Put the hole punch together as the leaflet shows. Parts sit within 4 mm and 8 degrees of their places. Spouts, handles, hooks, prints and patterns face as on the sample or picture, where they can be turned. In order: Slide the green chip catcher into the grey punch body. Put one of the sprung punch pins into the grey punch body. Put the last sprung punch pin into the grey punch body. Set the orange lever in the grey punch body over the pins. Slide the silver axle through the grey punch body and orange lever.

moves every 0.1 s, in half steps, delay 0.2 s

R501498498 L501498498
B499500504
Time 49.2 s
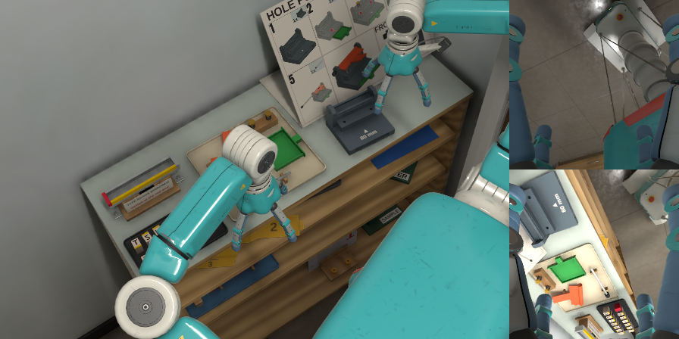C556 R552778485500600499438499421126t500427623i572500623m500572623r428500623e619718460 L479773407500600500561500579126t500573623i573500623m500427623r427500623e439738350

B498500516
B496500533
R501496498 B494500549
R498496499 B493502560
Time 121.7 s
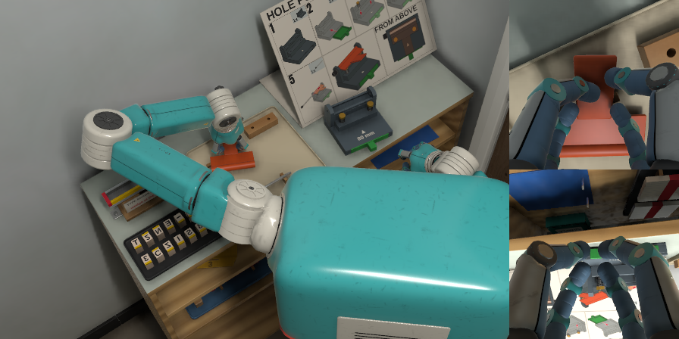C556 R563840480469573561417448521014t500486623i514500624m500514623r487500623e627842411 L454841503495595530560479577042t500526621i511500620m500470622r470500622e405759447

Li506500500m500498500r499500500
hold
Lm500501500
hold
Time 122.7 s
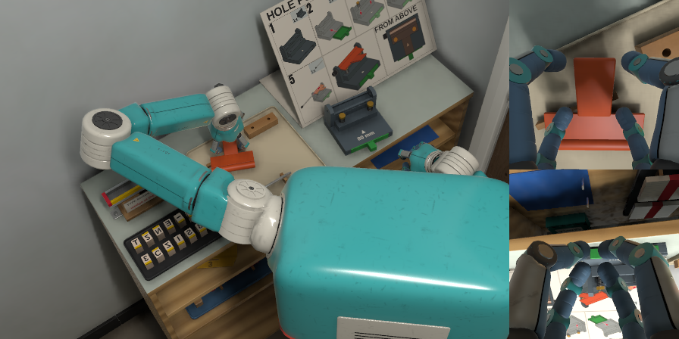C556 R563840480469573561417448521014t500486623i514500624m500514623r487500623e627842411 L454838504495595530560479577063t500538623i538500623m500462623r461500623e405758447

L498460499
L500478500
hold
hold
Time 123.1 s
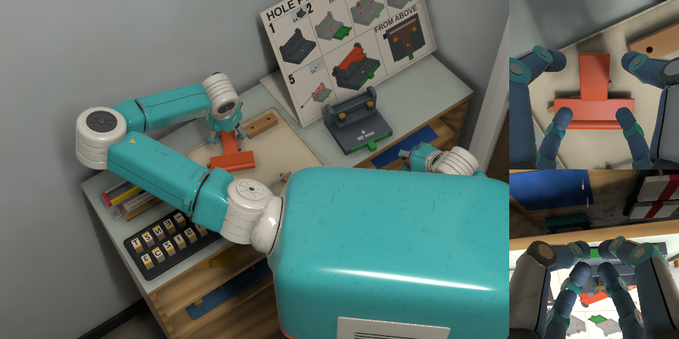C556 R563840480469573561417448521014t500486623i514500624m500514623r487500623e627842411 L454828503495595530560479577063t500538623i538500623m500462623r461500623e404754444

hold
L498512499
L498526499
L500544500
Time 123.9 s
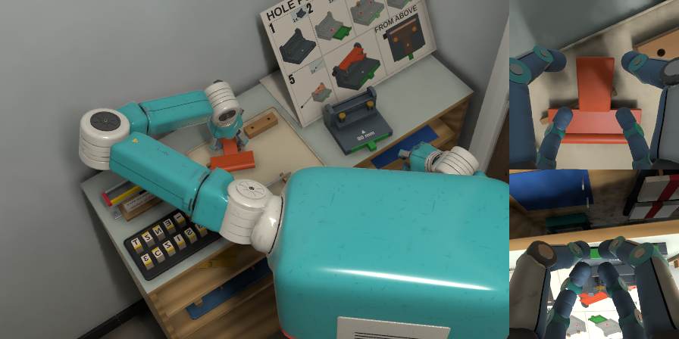C556 R563840480469573561417448521014t500486623i514500624m500514623r487500623e627843412 L454838504495595530560479577063t500538623i538500623m500462623r461500623e405758447

L499504497
hold
Lt500496500i496500500m500505500r504500500
Lt500495500i495500500r505500500
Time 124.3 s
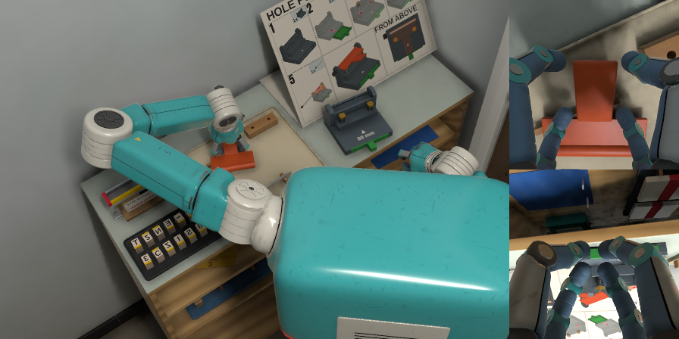C556 R563840480469573561417448521014t500486623i514500624m500514623r487500623e627843412 L454841504495595530560479577063t500538623i538500623m500462623r461500623e405759448

Lt500495500m500505500r505500500
Lt500495500i495500500m500506500r505500500
Lt500495500i495500500m500505500r505500500
Lt500495500i495500500m500501500r505500500
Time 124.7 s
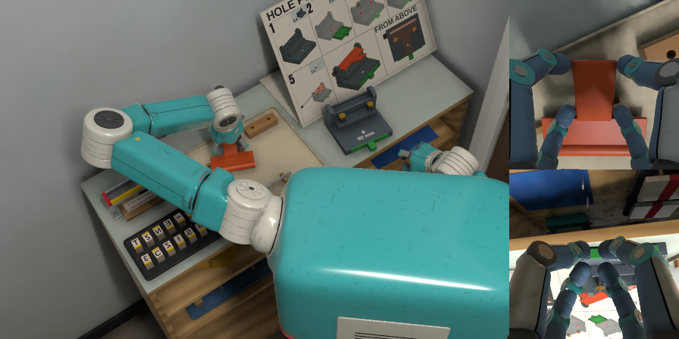C556 R563840480469573561417448521014t500486623i514500624m500514623r487500623e627843412 L454841504495595530560479577054t500533623i534500623m500467623r466500623e405759448

Lt500501500i495500500r501500500
Li495500500r499500500
Lt500503500i495500500
Li495500500
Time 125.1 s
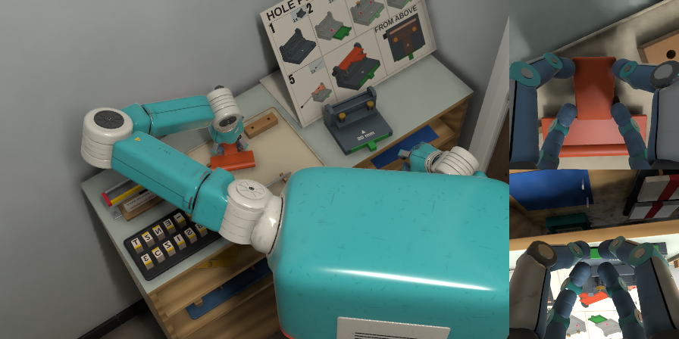C556 R563840480469573561417448521014t500486623i514500624m500514623r487500623e627843412 L454841504495595530560479577049t500530623i529500623m500468624r468500624e405759448

Li495500500
Li495500500
Li494500500
Lt500495499i493500498m500508498r508500498
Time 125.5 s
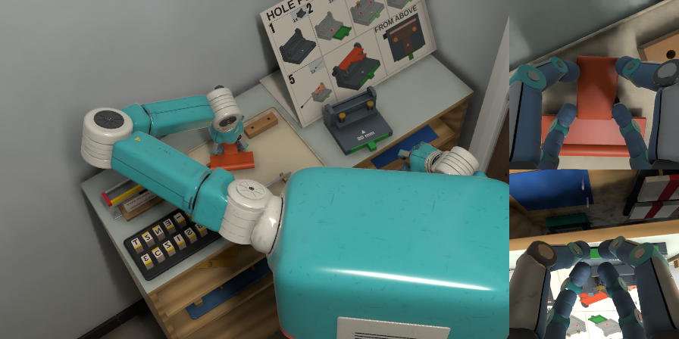C556 R563840480469573561417448521014t500486623i514500624m500514623r487500623e627843412 L454841504495595530560479577051t500532623i525500623m500468624r467500624e405759448

Lt500490497i488500494m500514495r515500495
Li491500495m500512496r513500496
Li490500495m500510497r513500496
Lt500497499i495500498m500512496r514500496
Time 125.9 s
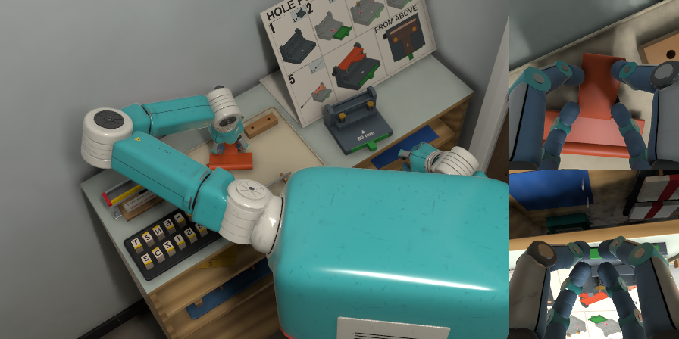C556 R563840480469573561417448521014t500486623i514500624m500514623r487500623e627843412 L454841504495595530560479577039t500524621i515500620m500472622r469500623e405759448

Lt500498499i496500498m500513495r516500495
Lt500497499i496500498m500514495r517500494
Lt500497499i496500498m500516494r518500493
Lt500497499i496500498m500517493r520500493
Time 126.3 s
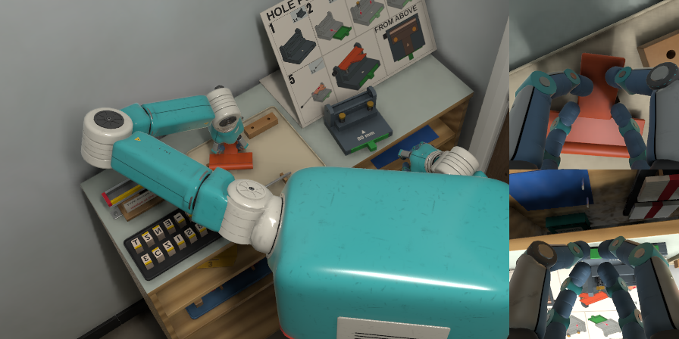C556 R563840480469573561417448521014t500486623i514500624m500514623r487500623e627843412 L454841504495595530560479577036t500521620i510500617m500472622r469500623e405759448

Lt500497499i496500498m500518493r521500492
Lt500497499m500520492r522500491
Lt500497499i497500498m500521491r524500491
Lt500497499i497500498m500522491r525500490
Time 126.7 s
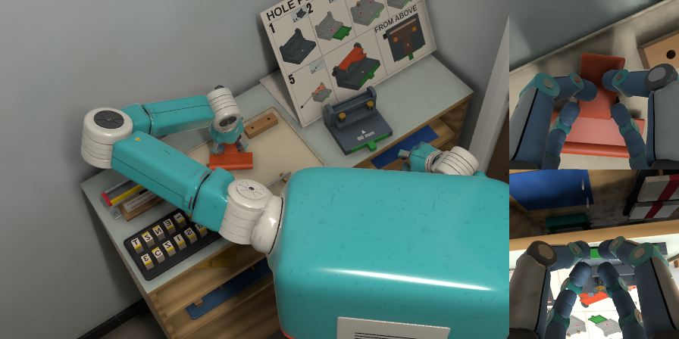C556 R563840480469573561417448521014t500486623i514500624m500514623r487500623e627843412 L454841504495595530560479577031t500517618i505500615m500472622r469500623e405759448

Lt500498499i496500498m500523490r526500489
Lt500498499i496500498m500524489r527500488
Lt500498498m500525488r529500487
Lt500497498i497500498m500527487r530500486
Li497500498m500528486r531500485
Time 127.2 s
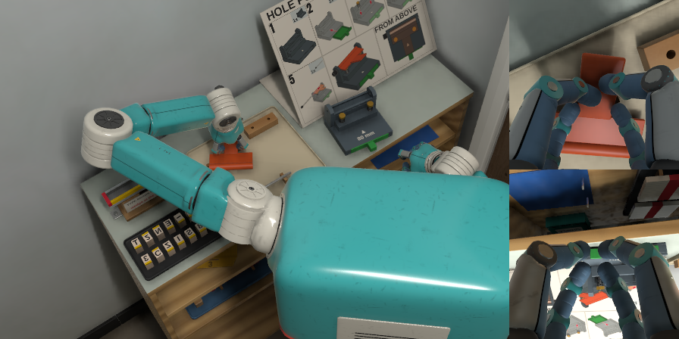C556 R563840480469573561417448521014t500486623i514500624m500514623r487500623e627843412 L454841504495595530560479577029t500514617i501500613m500472622r469500623e405759448

Lt500498499i497500498m500529485r532500484
Lt500498499i497500498m500530484r533500483
Lt500497499i497500498m500531484r534500483
Lt500498499m500531483
Li499500499
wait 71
Lt500501500i502500501m500529485r532500484
Lt500509504i514500508m500517493r521500492
Lt500521507i532500512m500499499r502500498
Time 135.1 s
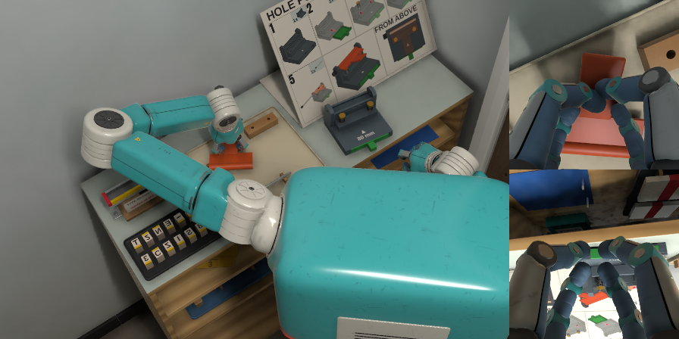C556 R563840480469573561417448521014t500486623i514500624m500514623r487500623e627843412 L454841504495595530560479577025t500511615i497500610m500472622r469500623e405759448

Lt500526507i539500512m500489501r493500500
Lm500488501r492500500
Li518500502m500489501r490500501
Lm500495500r496500500
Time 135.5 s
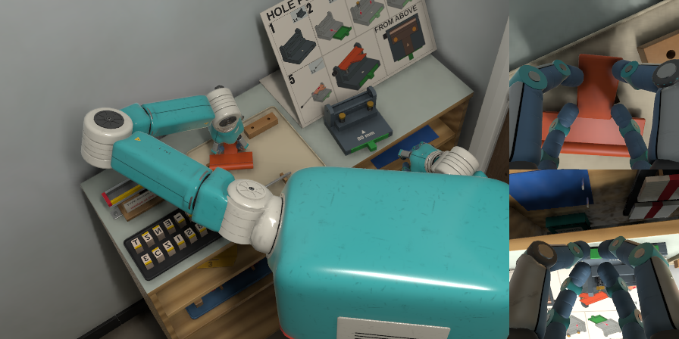C556 R563840480469573561417448521014t500486623i514500624m500514623r487500623e627843412 L454841504495595530560479577052t500533622i527500622m500468623r467500622e405759448

Lm500499500r499500500
hold
hold
hold
